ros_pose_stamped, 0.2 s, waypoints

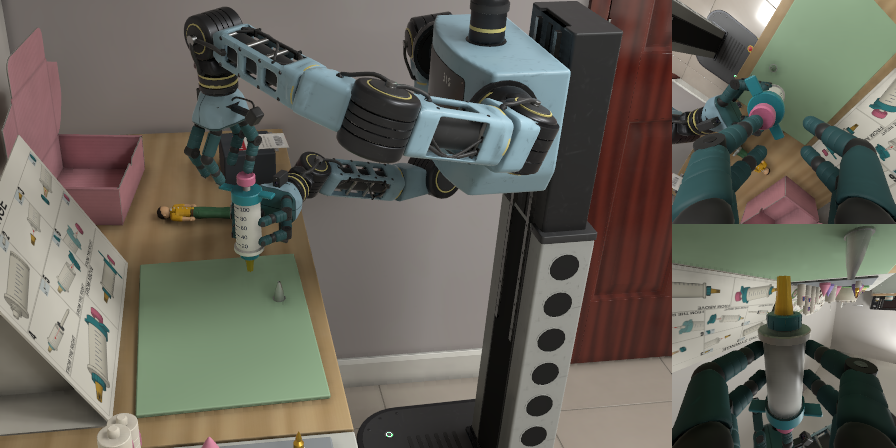R 468 97 124, 58 82 0, -82 58 0, 36, tips 18 -25 130, 19 26 131, -19 26 131, -19 -25 131. L 505 107 242, -4 -2 -100, 81 59 -4, 41, tips 19 27 131, 19 -30 133, -19 -27 131, -19 27 131. Base. Camera 564 1358 851, -16 -85 -50, -98 18 2
right_pose: {position: {x: 0.4680, y: 0.0973, z: 0.1243}, orientation: {x: -0.326, y: 0.627, z: 0.325, w: 0.628}}
right_gripper: {position: 0.0355}
right_thumb: {thumb_x: 0.0182, thumb_y: -0.0253, thumb_z: 0.1299}
right_index: {index_x: 0.0186, index_y: 0.0265, index_z: 0.1306}
right_middle: {middle_x: -0.0186, middle_y: 0.0263, middle_z: 0.1305}
right_ring: {ring_x: -0.0186, ring_y: -0.0253, ring_z: 0.1306}
left_pose: {position: {x: 0.5050, y: 0.1065, z: 0.2424}, orientation: {x: -0.454, y: -0.891, z: 0.019, w: 0.011}}
left_gripper: {position: 0.0410}
left_thumb: {thumb_x: 0.0187, thumb_y: 0.0271, thumb_z: 0.1308}
left_index: {index_x: 0.0186, index_y: -0.0300, index_z: 0.1334}
left_middle: {middle_x: -0.0186, middle_y: -0.0269, middle_z: 0.1309}
left_ring: {ring_x: -0.0186, ring_y: 0.0269, ring_z: 0.1311}
base: {forward: 0.0000, left: 0.0000, turn_left: 0.000}

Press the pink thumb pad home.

right_pose: {position: {x: 0.4678, y: 0.0972, z: 0.1219}, orientation: {x: -0.327, y: 0.629, z: 0.325, w: 0.626}}
right_gripper: {position: 0.0209}
right_thumb: {thumb_x: 0.0182, thumb_y: 0.0045, thumb_z: 0.1162}
right_index: {index_x: 0.0166, index_y: -0.0177, index_z: 0.1056}
right_middle: {middle_x: -0.0186, middle_y: -0.0179, middle_z: 0.1055}
right_ring: {ring_x: -0.0186, ring_y: 0.0175, ring_z: 0.1057}
left_pose: {position: {x: 0.4937, y: 0.0977, z: 0.2468}, orientation: {x: -0.454, y: -0.891, z: 0.017, w: 0.008}}
left_gripper: {position: 0.0416}
left_thumb: {thumb_x: 0.0187, thumb_y: 0.0270, thumb_z: 0.1308}
left_index: {index_x: 0.0186, index_y: -0.0301, index_z: 0.1324}
left_middle: {middle_x: -0.0186, middle_y: -0.0266, middle_z: 0.1313}
left_ring: {ring_x: -0.0186, ring_y: 0.0265, ring_z: 0.1313}
base: {forward: 0.0000, left: -0.0001, turn_left: 0.000}
